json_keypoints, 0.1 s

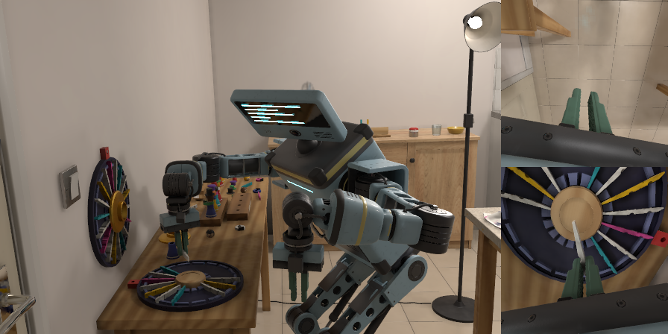R 597 -3 89, -1 0 -100, 100 0 -1, 6. L 456 464 113, 1 -1 -100, -77 64 -1, 13. Base. Camera 990 1427 678, -39 -89 -23, -91 41 -5
{"right": {"points": [598.0, -2.8, 208.9, 583.9, -3.4, 89.0, 610.0, -3.3, 88.7]}, "left": {"points": [455.6, 464.7, 232.8, 443.8, 474.3, 112.6, 469.2, 453.1, 113.0]}, "base": [0.0, 0.0, 0.000]}

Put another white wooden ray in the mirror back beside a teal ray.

{"right": {"points": [599.0, -25.6, 192.9, 588.1, -26.3, 72.9, 608.0, -26.0, 72.8]}, "left": {"points": [455.7, 464.2, 233.0, 443.8, 473.9, 112.8, 469.2, 452.7, 113.2]}, "base": [0.1, 0.1, 0.000]}
